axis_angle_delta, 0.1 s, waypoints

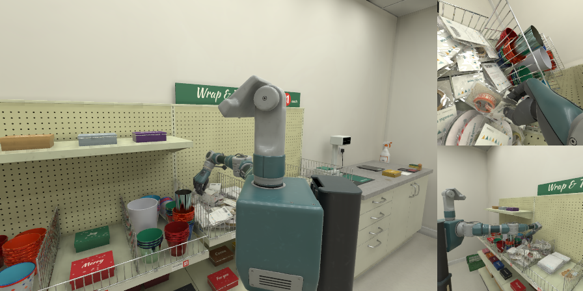R 446 -654 156, 16 -15 -98, 33 94 -9, 1, tips 15 39 124, 23 56 126, 7 54 125, -10 41 65, -21 39 59. Camera 49 501 616, 24 -96 -14, -97 -24 0

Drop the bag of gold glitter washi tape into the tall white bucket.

position: -0.3 0.0 0.0; rotation: -0.98 -0.06 0.19 5.3; gripper: 0.7; thumb: 0.0 -0.3 0.0; index: 0.0 0.2 0.0; middle: 0.0 0.4 0.0; ring: 0.0 -0.1 0.0; little: -0.1 0.0 -0.1
